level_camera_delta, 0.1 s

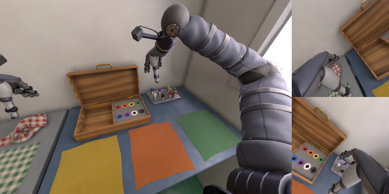R 27 193 424, 0 100 0, -34 0 94, 96, tips 15 -12 123, 24 105 124, 6 106 125, -10 40 71, -21 38 64. L -423 224 259, 0 100 0, 34 0 -94, 96, tips 15 12 123, 21 -106 124, 4 -106 125, -13 -107 122, -28 -104 102. Base. Head -20 37. Camera 479, 0 61 80, 100 0 0

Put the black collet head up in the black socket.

R501501501t500505501i500491501m500494500r501501496l500501496 Lt500500500i500500500m500500500 B500500500
